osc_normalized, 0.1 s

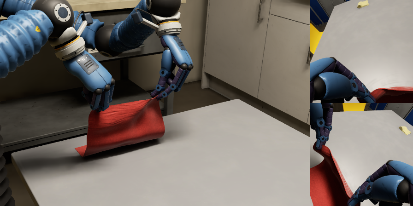R 670 -160 146, -13 36 -93, 91 -32 -25, 0, tips 16 32 144, 15 43 143, 6 38 70, -9 36 57. L 788 -39 144, -33 -20 -92, -91 33 26, 0, tips 16 -30 144, 15 -44 143, 6 -38 71, -9 -35 58. Camera 1002 -994 560, -21 89 -41, 97 24 3

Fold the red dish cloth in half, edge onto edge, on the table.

[0.058, -0.057, -0.073, 0.015, 0.044, 0.002, 1.00, 0.000, 0.000, 0.000, 0.000, 0.000, 0.000, 0.000, 0.000, 0.000, 0.000, 0.000, 0.000, 0.059, -0.057, -0.075, 0.013, 0.044, 0.005, 1.00, 0.000, 0.000, 0.000, 0.000, 0.000, 0.000, 0.000, 0.000, 0.000, 0.000, 0.000, 0.000]
